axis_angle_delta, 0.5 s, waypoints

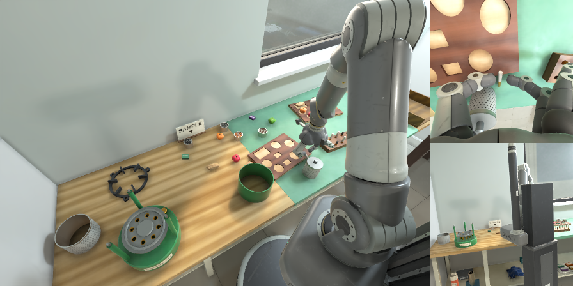R 287 -387 40, -4 -10 -99, -40 -91 11, 20, tips 0 -23 158, 30 122 159, 0 21 160, -30 122 159. Camera 184 353 767, 48 -50 -72, -74 -67 -4

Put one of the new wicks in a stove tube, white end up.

position: 0.0 0.1 -1.7; rotation: -0.34 -0.92 0.20 0.1; gripper: 2.0; thumb: 0.0 0.1 -0.1; index: 0.0 0.3 -0.3; middle: 0.0 0.1 0.0; ring: 0.0 0.3 -0.3
